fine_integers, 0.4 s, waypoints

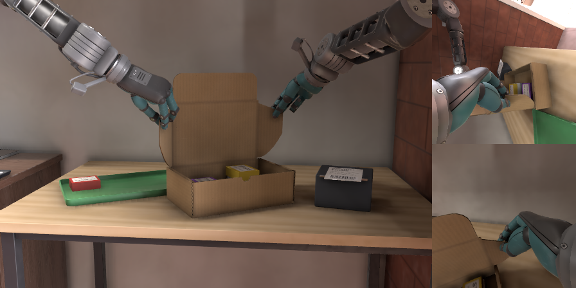R 404 29 975, -27 55 -79, 89 45 1, 0, tips 13 42 123, 24 51 125, 6 56 125, -10 40 59. L 126 159 972, 64 16 -75, -24 97 0, 0, tips 17 -40 124, 25 -51 126, 7 -52 124, -10 -42 58. Base. Camera -621 -518 1095, 80 57 -17, 58 -81 0
40385,2911,97481,-13286,-21674,-4636,0,1271,4210,12302,2387,5077,12493,587,5592,12474,-991,4042,5937,12567,15936,97221,-2962,24041,1107,0,1691,-4000,12390,2514,-5145,12572,663,-5162,12378,-1023,-4170,5805,0,0,0

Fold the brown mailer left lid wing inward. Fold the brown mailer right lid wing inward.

37152,2873,97353,-16238,-19955,-5666,0,2187,7815,10203,1823,3205,11540,480,3634,11350,-994,4222,5575,14466,13514,97225,-6240,23499,2385,40,2046,-7847,10186,1729,-2945,11405,450,-3962,11657,-1021,-4192,5653,-1,-2,2
